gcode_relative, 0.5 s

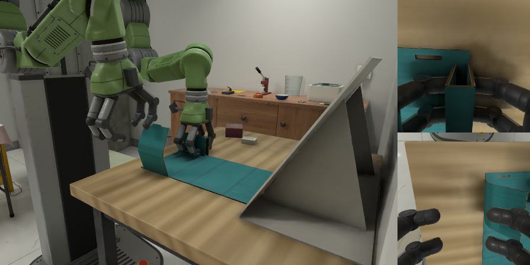R 446 -94 111, -2 19 -98, -10 98 19, 48, tips 18 -32 131, 18 32 131, -18 32 131, -18 -32 130. L 422 135 1, 1 -2 -100, -12 99 -2, 14, tips 18 12 127, 18 -18 127, -18 -18 127, -18 11 129. Base. Camera 891 -385 262, -64 72 -27, 75 66 1

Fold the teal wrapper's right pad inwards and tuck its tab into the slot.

T1 G91 G1 X0.2 Y6.9 Z-28.8 A1.5 B0.3 C0.1 S48.4
T2 G91 G1 X0.0 Y0.0 Z0.0 A0.0 B0.0 C0.0 S0.0
